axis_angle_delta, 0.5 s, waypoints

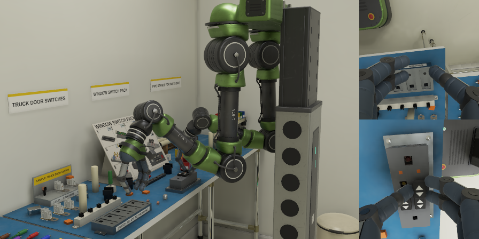R 349 -21 66, -3 0 -100, -100 -3 3, 14, tips 0 -15 145, 12 16 146, -12 15 146. L 277 495 151, 0 0 -100, 21 98 0, 26, tips 0 22 146, 12 -21 147, -12 -21 146. Base. Camera -397 1456 545, 46 -87 -16, -88 -47 -1

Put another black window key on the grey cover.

right position: 0.1 0.1 -0.4; rotation: -0.77 -0.63 -0.06 0.6; gripper: 0.0; thumb: 0.0 0.7 -0.2; index: 0.0 -0.5 -0.2; middle: 0.0 -0.5 -0.2
left position: 0.0 0.0 0.0; rotation: -0.97 0.25 -0.02 0.1; gripper: 2.6; thumb: 0.0 0.0 0.0; index: 0.0 0.0 0.0; middle: 0.0 0.0 0.0
base: 0.0 0.0 0.0
